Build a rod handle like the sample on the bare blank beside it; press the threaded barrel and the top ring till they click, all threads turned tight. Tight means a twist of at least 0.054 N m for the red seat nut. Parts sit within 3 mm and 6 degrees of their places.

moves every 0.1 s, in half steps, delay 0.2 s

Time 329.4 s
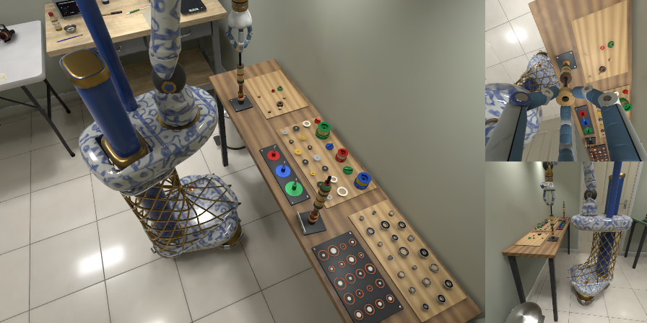C554 R502665516500600500591500458025t500479646i517510646m481510646e458567457

R500552500
R500556500
R497554501
R498544499
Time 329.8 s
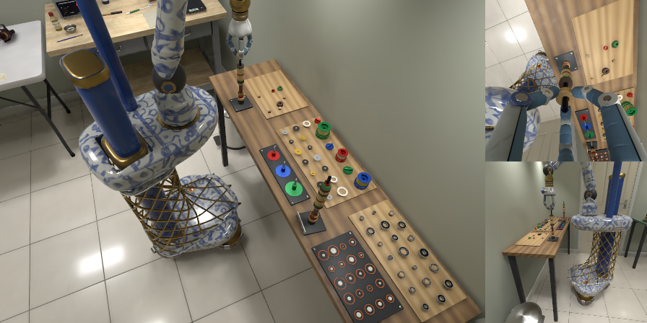C554 R502674516499600500591500458025t500479646i517510646m481510646e464568458

R500530500
R500514500
hold
hold
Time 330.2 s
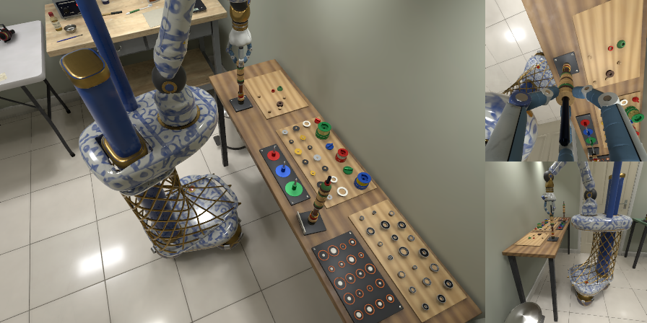C554 R502682516499600500591500458025t500479646i517510646m481510646e471571460

hold
Rt500509497i491494496m510494496
Rt500503499i497498499m504498499
Rt500499500i501500500m499500500
Rt500499500i501501500m499501500
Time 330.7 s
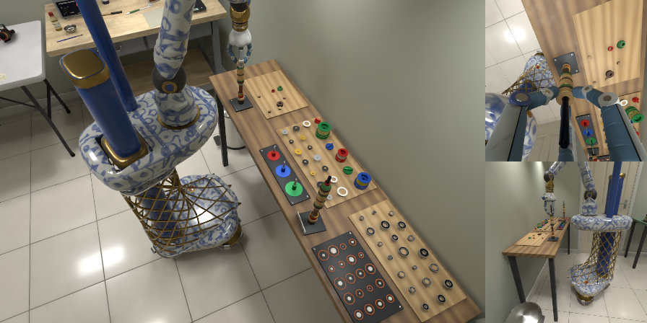C554 R502682516500600500591500458025t500479646i517510646m481510646e471571460

Rt500498500i501501500m498501500
Ri502501500
Rt500495500i506503500m495503500
Rt500493500i508505500m494504500
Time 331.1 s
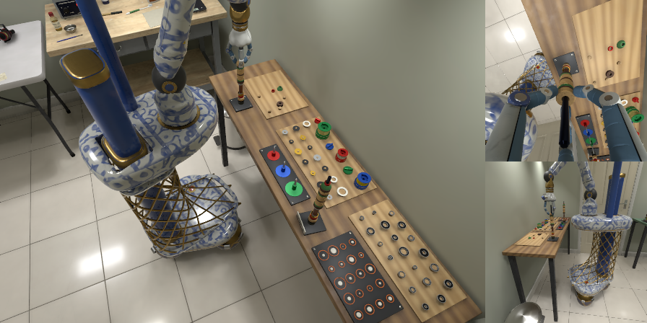C554 R502682516500600500591500458030t500477647i519511647m479511647e471571460

hold
Rt500496500
hold
hold
